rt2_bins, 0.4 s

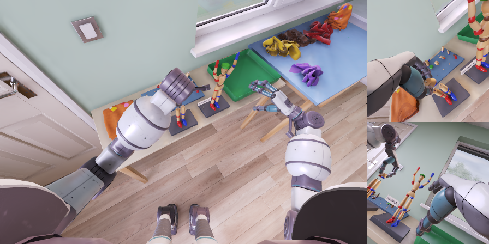R 592 -353 899, 56 66 -50, 33 38 87, 119, tips 21 -14 152, 30 130 154, 6 130 154. L 549 34 936, 0 0 -100, -96 -28 0, 22, tips 21 -36 153, 34 -78 154, 9 -78 154. Base. Camera 123 1 1506, 47 0 -88, 1 -100 0

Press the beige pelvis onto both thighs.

0 128 128 128 128 128 128 0 128 128 128 128 128 128 128 128 128 125 122 127 129 126 140 239 128 128 128 128 129 128 128 128 128 128 128 128
